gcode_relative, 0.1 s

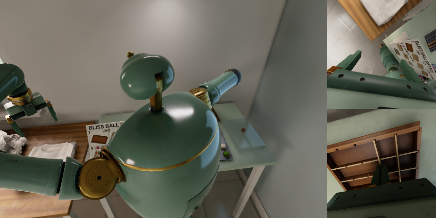R 248 -651 44, 0 0 -100, -61 -79 0, 2. L 425 276 433, 0 0 -100, 0 -100 0, 110. Base. Camera -295 303 891, 56 -56 -61, -72 -69 -3

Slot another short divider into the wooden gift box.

T1 G91 G1 X-0.2 Y0.4 Z-2.1 A0.0 B0.0 C0.0 S0.0
